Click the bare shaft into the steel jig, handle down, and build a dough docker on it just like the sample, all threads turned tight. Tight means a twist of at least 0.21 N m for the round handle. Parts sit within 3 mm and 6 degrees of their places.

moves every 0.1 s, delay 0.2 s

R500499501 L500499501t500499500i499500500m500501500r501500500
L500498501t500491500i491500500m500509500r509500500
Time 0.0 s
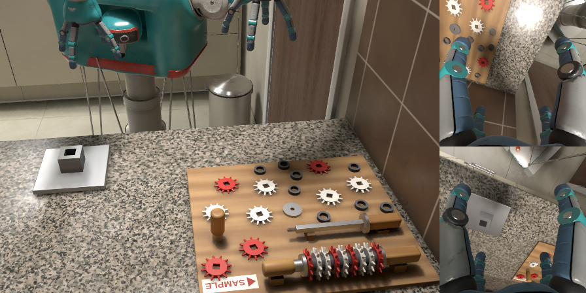C537 R424616494500600500596500471126t500427623i572500623m500572623r428500623e357574518 L521597476500600500404500529126t500573623i573500623m500427623r427500623e561562533

L500497501t500488500i488500500m500512500r512500500
Lt500489500i489500500m500511500r511500500
Lt500492500i489500500m500511500r511500500
Lt500494500i489500500m500511500r511500500
Lt500495500i489500500m500511500r511500500
Lt500495500i489500500m500511500r511500500
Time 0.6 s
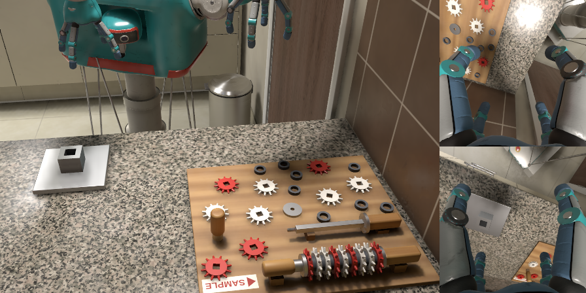C537 R424616494500600500596500471126t500427623i572500623m500572623r428500623e356574518 L521597476500600500404500529105t500559623i559500623m500441623r441500623e561562533

Lt500494500i489500500m500511500r511500500
Lt500492500i489500500m500511500r511500500
L501497501t500491500i488500500m500512500r512500500
Lt500491500i488500500m500512500r512500500
L500498501t500492500i488500500m500512500r512500500
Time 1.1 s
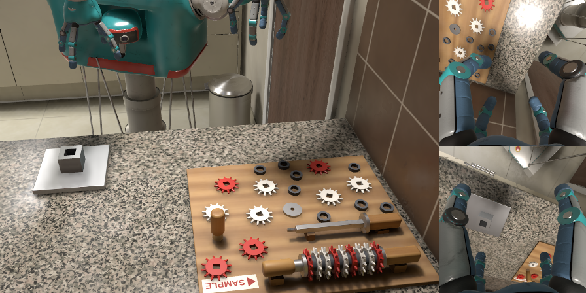C537 R424616494500600500596500471126t500427623i572500623m500572623r428500623e356574518 L521597476500600500404500528077t500549624i541500624m500459624r459500624e561562533

Lt500489500i494500500m500506500r506500500
Lt500488500i495500500m500505500r505500500
L500499501t500493499i497500499m500503499r503500499
Lt500490497i483500494m500517494r517500494
Lt500497499i498500499m500502499r502500499 B501500493
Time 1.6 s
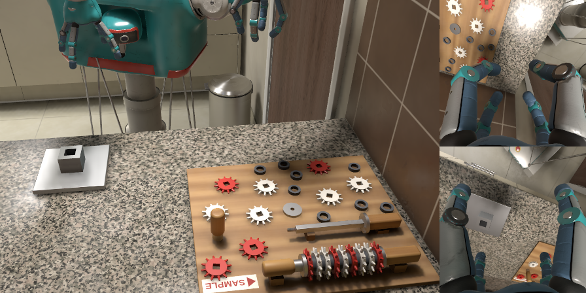C537 R424616494500600500596500471126t500427623i572500623m500572623r428500623e356574518 L521596476500600500404500529051t500535624i530500624m500470624r470500624e561562533

Lt500489497i487500495m500513495r513500495 B502500481
Lt500500501i507500502m500493502r493500502 B502500465
L499499500 B503499451
R499499500 Lt500504502i509500503m500491503r491500503 B504498441
R498499499 L498499499 B505497434
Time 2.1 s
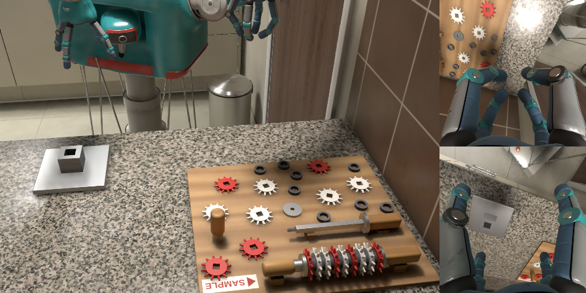C537 R420616494500600500594500467126t500427623i572500623m500572623r428500623e354574521 L516596471500600500406500533029t500524621i519500620m500481620r481500620e559562526

B505495429
B506493431
B506491436
B505489445
B504487453
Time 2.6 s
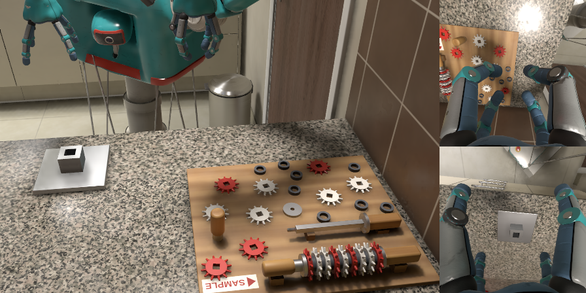C537 R398616497500600500583500444126t500427623i572500623m500572623r428500623e341574540 L486596450500600500417500556042t500528623i527500623m500473623r473500623e541561493

B504485465
B503483474
B501482489
L503499501 B493482495
L504498503 B479482495
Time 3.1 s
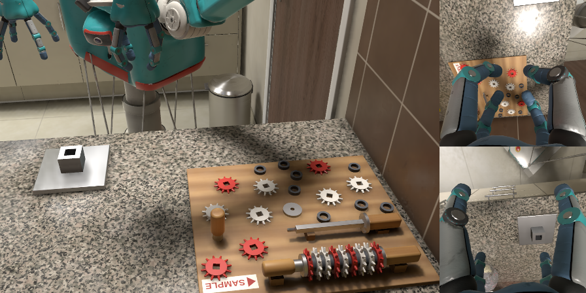C537 R385616501500600500572499431126t500427623i572500623m500572623r428500623e336574553 L463596440500600500428500569042t500528623i528500623m500472623r472500623e525561474

L505497505 B468485476
B466486470
B475486469
B488486469
hold
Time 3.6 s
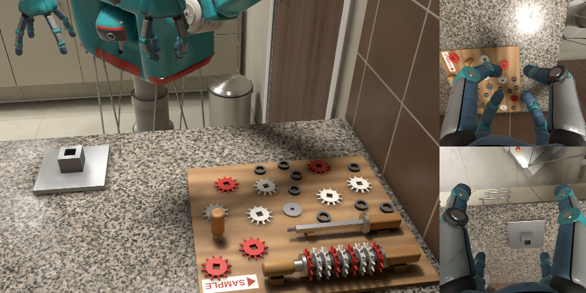C537 R395616509500600499575500433126t500427623i572500623m500572623r428500623e344574558 L476596451500600500425500567042t500528623i528500623m500472623r472500623e536562486

hold
R504498501
hold
hold
L499499499
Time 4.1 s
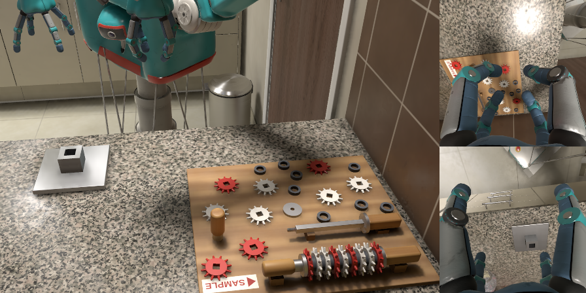C537 R392616512500600500571500429126t500427623i572500623m500572623r428500623e345574566 L470596451500600500429500570042t500528623i528500623m500472623r472500623e532562483

hold
hold
hold
R500498501 L500497501 B500500500
R500492500e499507496 L500492500e500494500
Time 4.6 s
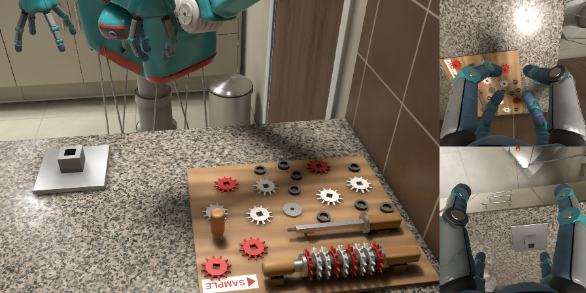C537 R393616513500600500571500429126t500427623i572500623m500572623r428500623e345574566 L470596451500600500429500571042t500528623i528500623m500472623r472500623e532562482

R500483500e499508493 L500484500e500485501
R502477501e501502493 L501478501e500478502
R502475501e502497494 L501475502e499476502
R500478500e502496495 L501477501e500477502
R500483500e501497496 L500483500e501481500
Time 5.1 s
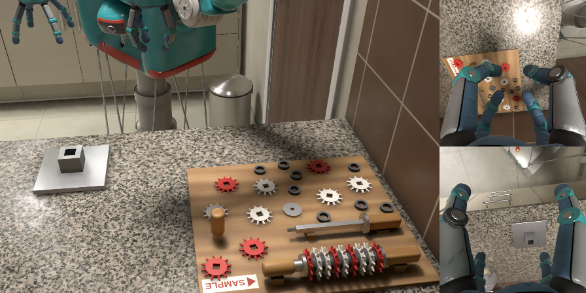C537 R393608513500600500571500429126t500427623i572500623m500572623r428500623e345575563 L470589451500600500429500571042t500528623i528500623m500472623r472500623e532553483

R500491500e501503496 L500491500e501489499
Re501506498 Le500498498
hold
hold
hold
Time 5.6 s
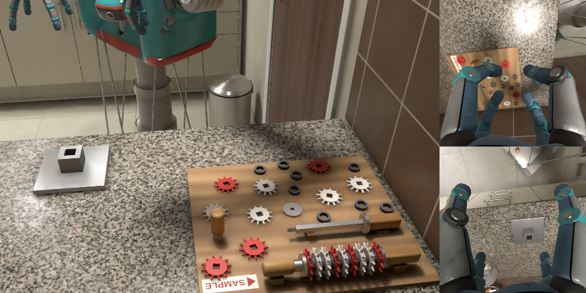C537 R393603513500600500571500429126t500427623i572500623m500572623r428500623e346575561 L470583451500600500429500571042t500528623i528500623m500472623r472500623e532548483

R501498501
L501499500
L502500497501500501500
L503502493502499502500e501502499
L505505490503499503500e502502499
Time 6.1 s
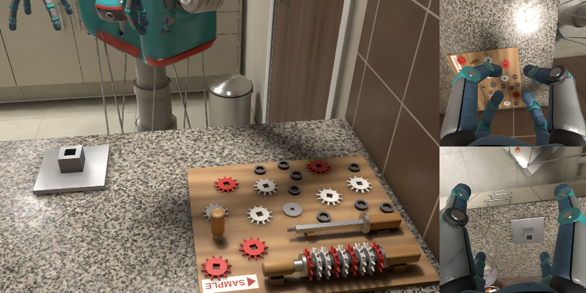C537 R393603513500600500571500429126t500427623i572500623m500572623r428500623e346575561 L470583451500600500429500571042t500528623i528500623m500472623r472500623e532548483

L507508486504499504500e503505498
L509511481505498506500e503508496
L511515478506498506500e503509495
L514518475505498507500e504510495
L518521472505497508500e505512495
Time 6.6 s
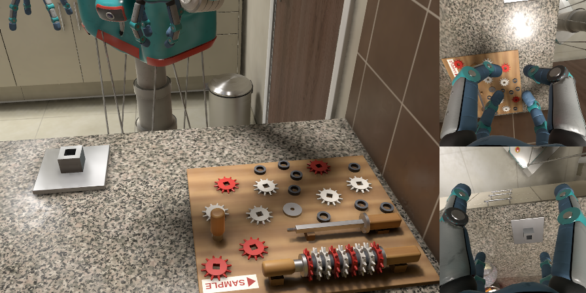C537 R393603513500600500571500429126t500427623i572500623m500572623r428500623e346575561 L473587444493600507428490569042t500528623i528500623m500472623r472500623e534551482

L522525470505496508500e504513494
L526529468504496507500e504513494
L529533468502496507500e504514493
L534536469501495506500e504515494
L538539471501495504500e503516493
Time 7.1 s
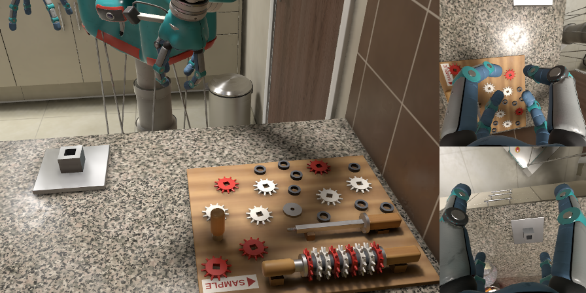C537 R393603513500600500571500429126t500427623i572500623m500572623r428500623e346575561 L483600428478596516427473563042t500528623i528500623m500472623r472500623e536557479

L542541473499495503500e503516493
L546543477498496501500
L549542481497496499500
L552542484497497497500
L553539488496498495500
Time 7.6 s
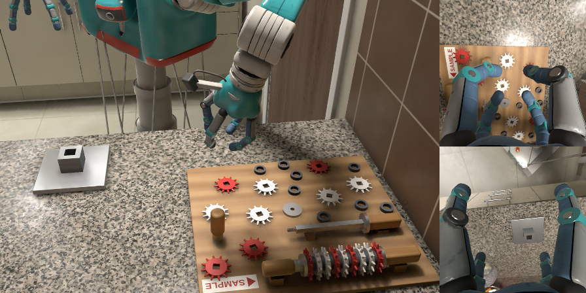C537 R393603512500600500571500429126t500427623i572500623m500572623r428500623e346575561 L504622412469594513424467556042t500528623i528500623m500472623r472500623e538566475

L553536491496499493500e500513495
L551530494496500492500e498510495
L548526496496501492500
L547522499497502491500
L544518501497502490500
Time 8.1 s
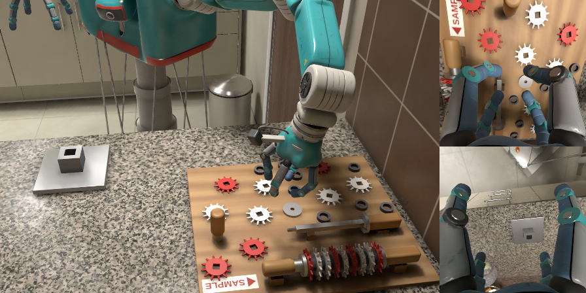C537 R393603513500600500571500429126t500427623i572500623m500572623r428500623e346575561 L535645405479598505419479555042t500528623i528500623m500472623r472500623e538576471

L539513501497503491500e499507498
L533509501498503492500e497506497
L527505500498503493500e497504497
L521503501499502494500
L515501501499502496500
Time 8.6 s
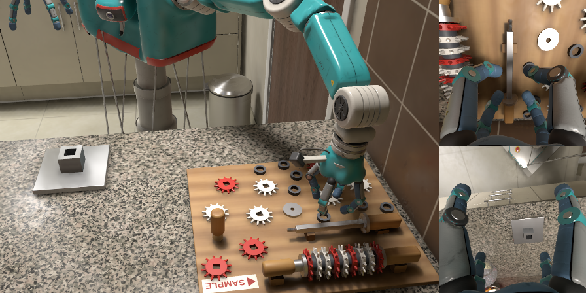C537 R393603513500600500571500429126t500427623i572500623m500572623r428500623e346575561 L556653404494600501420495560042t500528623i528500623m500472623r472500623e537580469

L509500501499501497500
L504500500
hold
L500499501
hold
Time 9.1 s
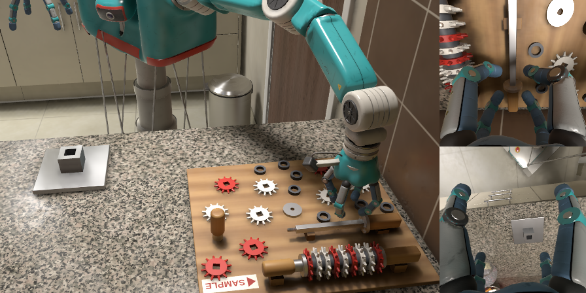C537 R393603513500600500571500429126t500427623i572500623m500572623r428500623e346575561 L562654404500600500421500561042t500528623i528500623m500472623r472500623e537581469

Lt500498500i498500500m500502500r502500500
L500507501t500496499i495500499m500505499r505500499
L500518501t500499500i499500500m500501500r501500500
L500522500t500495499i494500498m500506498r506500498
L500521500t500499501i499500501m500501501r501500501
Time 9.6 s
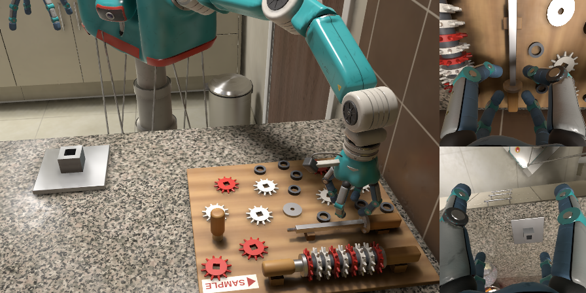C537 R393603513500600500571500429126t500427623i572500623m500572623r428500623e346575561 L562656405500600500421500561039t500526623i526500623m500474623r474500623e537582469

L500517501t500491501i491500501m500509501r509500501
L500514501t500489500i491500501m500510501r510500501
L501508501501500500500t500488500i488500500m500512500r512500500
Lt500493497i489500496m500510496r510500496
L500500500500500500500t500484490i476500484m500524484r523500485
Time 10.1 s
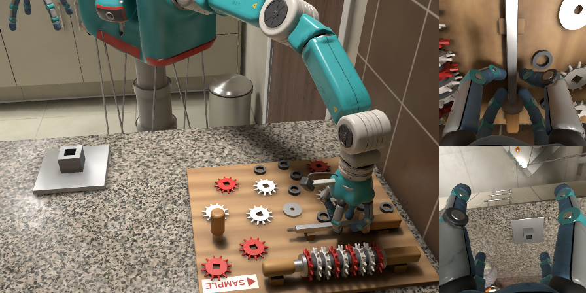C537 R393603513500600500571500429126t500427623i572500623m500572623r428500623e346575561 L562667405500600500421500561023t500518624i519500624m500481624r481500624e536589467

Lt500475480i465500469m500535469r534500470
Lt500479485i470500477m500530477r529500478
Lt500482488i473500481m500527481r526500481
Lt500482488i473500481m500527481r526500481
hold
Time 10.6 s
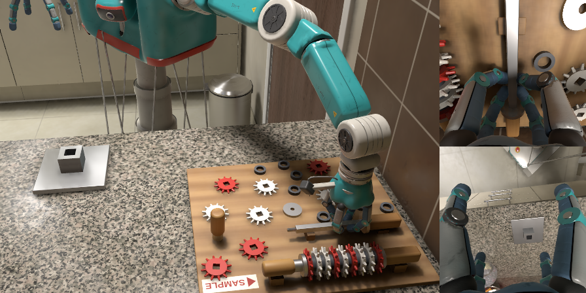C537 R393603512500600500571500429126t500427623i572500623m500572623r428500623e346575561 L562668404500600500421500561013t500513622i514500622m500486622r487500622e535590467

L500497501
hold
hold
hold
L501485500
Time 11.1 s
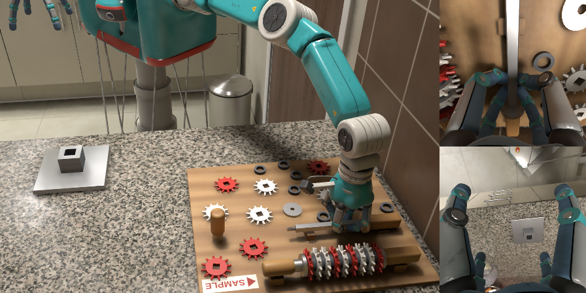C537 R393603512500600500571500429126t500427623i572500623m500572623r428500623e346575561 L562668405500600500421500561013t500513622i514500622m500486622r487500622e535590467

L499472500
L493460499t500480486i471500478m500529478r528500478
L483456497t500481487i473500480m500527480r526500480
L471461494t500479485i470500476m500531476r530500476
L460470493t500476482i467500472m500534471r533500472
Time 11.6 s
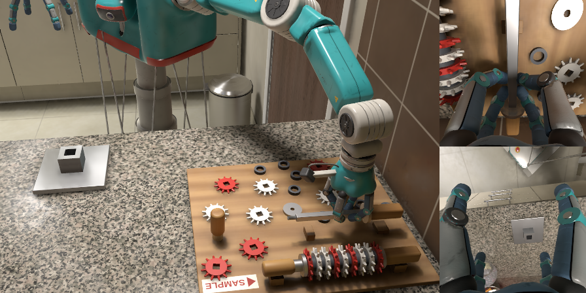C537 R393603513500600500571500429126t500427623i572500623m500572623r428500623e346575561 L560655404500600500421500561013t500513621i514500622m500486622r487500622e537580470

L454475494t500474480i464500468m500536467r535500468
L453477495
L452479496
L453479498
L452480501
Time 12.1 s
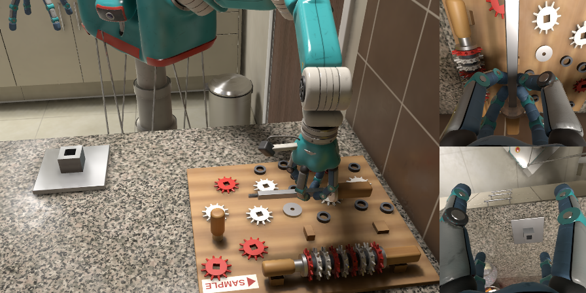C537 R393603512500600500571500429126t500427623i572500623m500572623r428500623e346575561 L537641401500600501421500561013t500512621i513500621m500486622r487500622e536572471

L451480503499500500500
L451481506
L452481508
L452481510
L452482513
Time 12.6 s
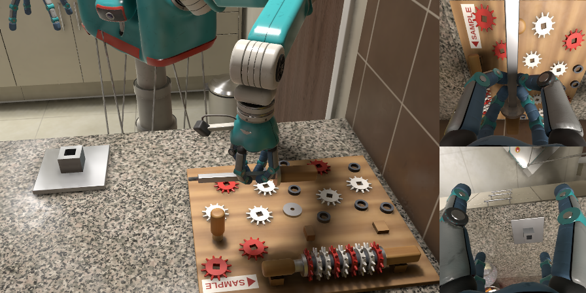C537 R393603512500600500571500429126t500427623i572500623m500572623r428500623e346575561 L510631402500600500421500561013t500512621i513500621m500486622r487500622e534571470

L453482516
L454482518
L455482519e488499492
L456482521e487498492
L457482524
